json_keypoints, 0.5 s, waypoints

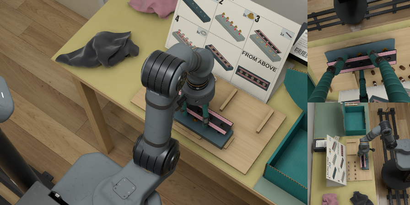R 460 16 912, 1 0 -100, -51 86 -1, 73. Camera -179 -441 2362, 35 36 -86, 60 -79 -8
{"arm": {"points": [459.5, 16.7, 1031.9, 484.2, -23.7, 912.2, 436.6, 56.2, 911.6]}}

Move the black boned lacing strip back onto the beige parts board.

{"arm": {"points": [523.4, -54.4, 1035.5, 544.9, -89.7, 915.7, 503.1, -19.4, 915.4]}}
